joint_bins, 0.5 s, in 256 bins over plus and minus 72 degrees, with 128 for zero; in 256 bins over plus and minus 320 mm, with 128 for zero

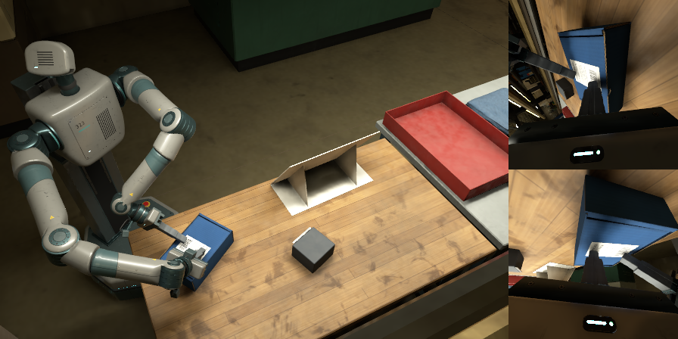R joints 83 28 -96 56 -43 76 -80, 712 -111 98, -23 69 -69, -97 -18 14, 0. L joints 99 -14 -120 96 58 -93 35, 617 -106 95, 72 28 -64, -66 -2 -75, 0. Torso joints 676. Base. Camera 1310 -591 1348, -39 54 -74, 83 56 -3

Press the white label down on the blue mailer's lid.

131 137 125 149 128 119 136 0 129 128 129 130 129 127 128 0 128 128 128 128
